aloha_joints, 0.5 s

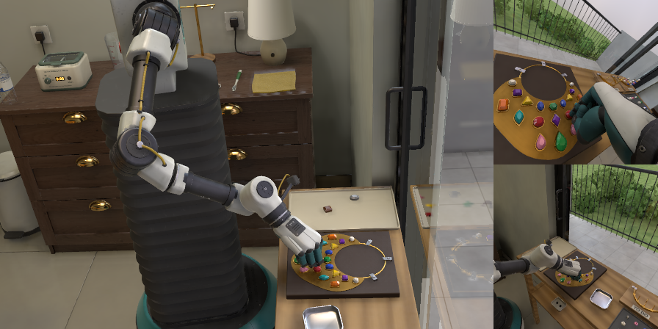R joints -32 53 91 -3 -36 92, 320 -580 44, 17 -3 -98, 65 -75 14, 0, tips 21 44 80, 17 47 124, 6 43 74, -10 40 67, -22 39 60. Torso joints 443. Base. Camera 147 -1714 1086, 3 84 -54, 99 -10 -10
[-0.555, 0.930, 1.584, -0.057, -0.622, 1.606, 0.00, 0.021, 0.044, 0.080, 0.017, 0.047, 0.124, 0.006, 0.043, 0.074, -0.010, 0.040, 0.067, -0.022, 0.039, 0.060, 0.443, 0.000, 0.000, 0.000]

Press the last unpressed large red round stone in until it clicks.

[-0.489, 0.869, 1.517, -0.020, -0.607, 1.502, 0.00, 0.021, 0.044, 0.081, 0.017, 0.048, 0.125, 0.006, 0.043, 0.074, -0.010, 0.040, 0.066, -0.022, 0.039, 0.060, 0.443, 0.000, 0.000, 0.000]
